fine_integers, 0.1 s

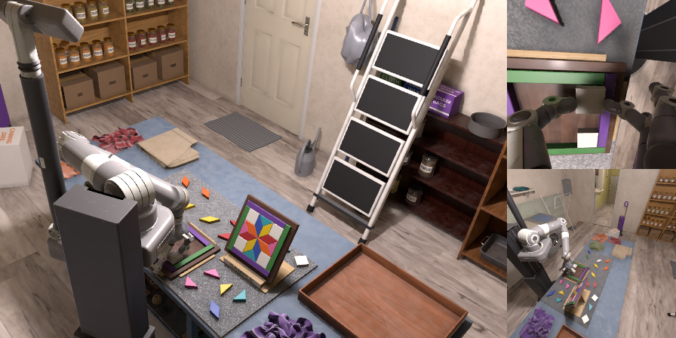R 309 4 58, -6 2 -100, -90 44 7, 41, tips 0 -35 158, 30 105 171, 0 29 160, -30 107 171. Base. Camera -903 -674 1435, 79 25 -57, 34 -94 6
30938,399,5773,16386,-26305,-818,4073,0,-3530,15778,3034,10513,17106,0,2872,16025,-3035,10660,17070,0,0,0

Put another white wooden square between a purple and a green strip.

31052,501,5664,16402,-26286,-806,2575,0,-3359,15761,3034,10545,17047,0,2646,15958,-3034,10760,16970,22,0,3
